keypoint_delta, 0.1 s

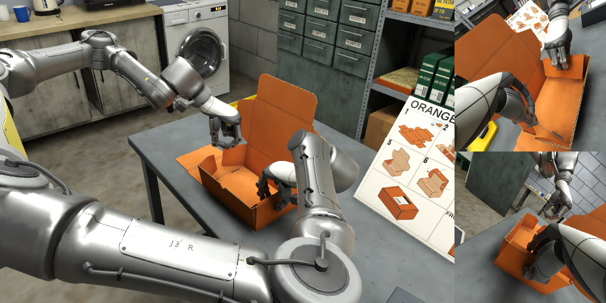R 94 606 694, -14 97 18, -59 -23 77, 25, tips 15 29 134, 26 70 135, 7 70 135, -11 47 60. L -17 545 853, 0 100 0, -100 0 1, 0, tips 19 -44 121, 23 -54 122, 7 -48 71, -11 -45 63. Base. Camera 667, -1 55 84, 100 3 0

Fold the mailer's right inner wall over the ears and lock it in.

R501502500490496511508503487t497509498i499495499m499493497r500500500 L496499507499500497499500503t500501500i498499500m500500499r500500499 B500500500
